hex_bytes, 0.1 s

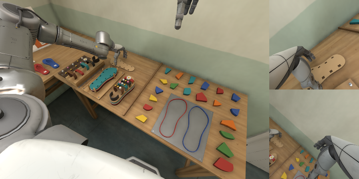R 140 140 398, 0 100 0, 41 0 91, 104, tips 9 -10 133, 25 112 135, 7 113 135, -11 113 131. L -103 536 699, 1 100 2, -55 2 -84, 87, tips 10 1 134, 26 -102 135, 7 -102 136, -11 -43 71. Base. Head 24 52. Camera 577, 0 79 62, 100 0 0

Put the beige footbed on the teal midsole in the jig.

80080080080080080000080080080080080080080080080080080080080780180580080080027B800800800800800800800800800800800800800800800800800
